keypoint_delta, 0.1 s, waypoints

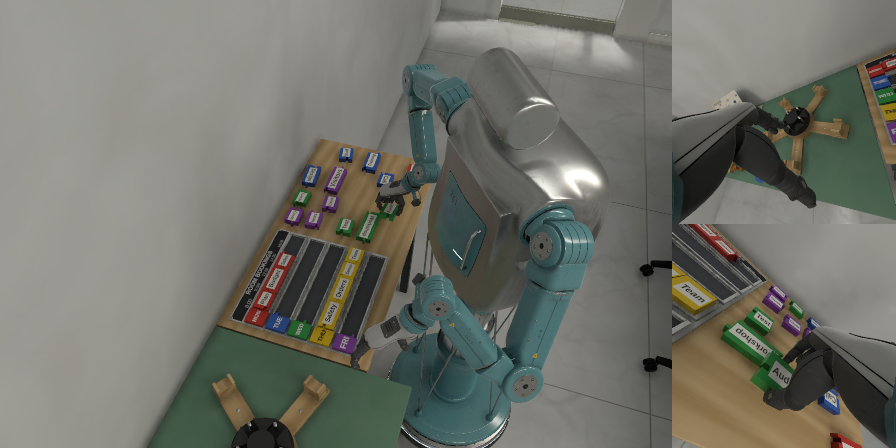R 156 1382 1288, 1 100 0, -91 1 42, 28, tips 15 16 124, 15 76 126, 7 43 65. L 81 1127 616, 0 100 0, 96 0 29, 96, tips 15 12 123, 21 -106 124, 4 -106 125. Base. Camera 1450, -1 75 66, 100 2 0

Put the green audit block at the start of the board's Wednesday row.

R465500448485500505512500494t501516498i502485498m500501499 L500500500 B500500500
